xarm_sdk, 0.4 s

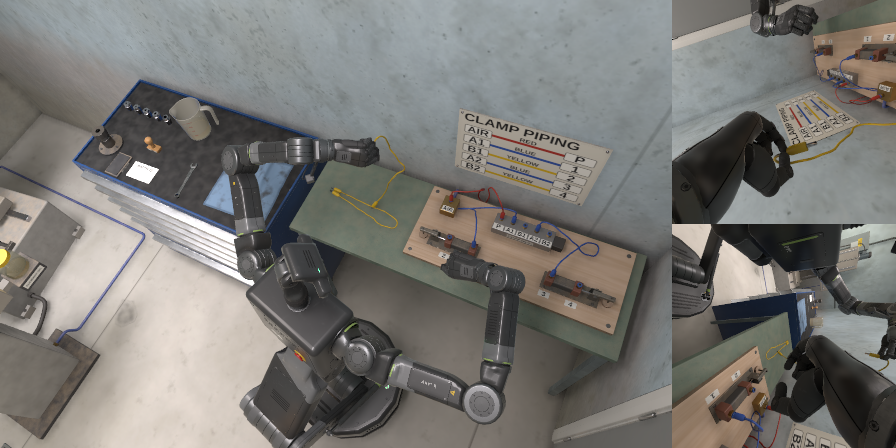R 425 -263 218, 50 36 -79, -58 82 0, 11, tips 18 28 106, 17 66 108, 7 44 74, -10 40 66, -21 39 60. L 487 90 457, 92 0 -39, 0 100 0, 0, tips 18 -38 106, 19 -51 108, 6 -45 62, -10 -43 56, -22 -42 50. Base. Camera -91 -534 1594, 25 42 -87, 66 -73 -16
right.set_servo_cartesian([424.6, -263.2, 217.7, 180.0, 38.1, -144.8])
right.set_gripper_position(99)
right.move_thumb(17.6, 28.5, 106.5)
right.move_index(17.3, 65.7, 108.1)
right.move_middle(6.6, 43.6, 74.1)
right.move_ring(-9.6, 39.9, 66.1)
right.move_little(-21.2, 38.7, 59.7)
left.set_servo_cartesian([487.0, 89.9, 457.2, -179.6, 67.0, -179.4])
left.set_gripper_position(0)
left.move_thumb(17.5, -37.9, 106.3)
left.move_index(19.4, -51.2, 108.2)
left.move_middle(6.2, -45.1, 62.4)
left.move_ring(-10.2, -42.7, 55.8)
left.move_little(-21.8, -41.7, 50.4)
base.move(0.0, 0.0, 0.0)

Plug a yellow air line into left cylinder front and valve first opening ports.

right.set_servo_cartesian([424.4, -263.1, 217.8, 180.0, 38.1, -144.8])
right.set_gripper_position(101)
right.move_thumb(17.5, 28.6, 106.4)
right.move_index(17.2, 66.3, 108.1)
right.move_middle(6.6, 43.6, 74.2)
right.move_ring(-9.7, 39.9, 65.6)
right.move_little(-20.7, 38.7, 59.1)
left.set_servo_cartesian([487.4, 89.7, 523.9, -180.2, 73.8, -180.1])
left.move_thumb(18.7, -49.3, 99.9)
left.move_index(21.2, -40.3, 100.7)
left.move_middle(6.2, -44.3, 63.1)
left.move_ring(-10.4, -42.9, 55.5)
left.move_little(-21.1, -41.0, 51.1)
